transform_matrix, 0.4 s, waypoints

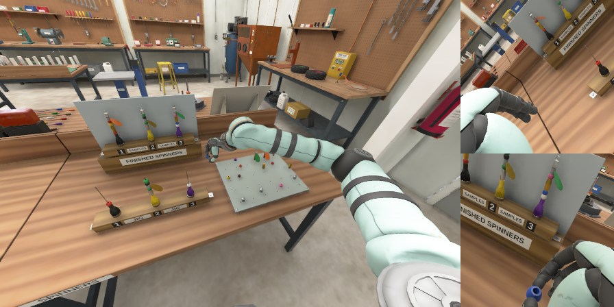R 580 -116 167, 0 43 -90, 100 1 0, 5, tips 15 26 90, 16 50 92, 6 36 58. L 307 401 318, 0 0 -100, -100 0 0, 81, tips 13 10 103, 18 -89 104, 3 -90 105. Base. Head -20 32. Camera 153 -30 549, 71 -29 -63, -34 -94 5
right matrix: -0.007 1.000 -0.003 0.580 0.903 0.007 0.431 -0.116 0.431 0.001 -0.903 0.167; gripper: 0.005; thumb: 0.015 0.026 0.090; index: 0.016 0.050 0.092; middle: 0.006 0.036 0.058
left matrix: -0.001 -1.000 -0.002 0.307 -1.000 0.001 -0.001 0.401 0.001 0.002 -1.000 0.318; gripper: 0.081; thumb: 0.013 0.010 0.103; index: 0.018 -0.089 0.104; middle: 0.003 -0.090 0.105
base: 0.000 0.000 0.000
head: -0.352 0.551

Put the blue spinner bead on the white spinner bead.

right matrix: -0.095 0.994 -0.052 0.553 0.894 0.109 0.434 -0.049 0.438 -0.005 -0.899 0.192; gripper: 0.000; thumb: 0.015 0.028 0.089; index: 0.016 0.046 0.090; middle: 0.006 0.037 0.057
left matrix: -0.001 -1.000 -0.002 0.308 -1.000 0.001 -0.001 0.402 0.001 0.002 -1.000 0.318
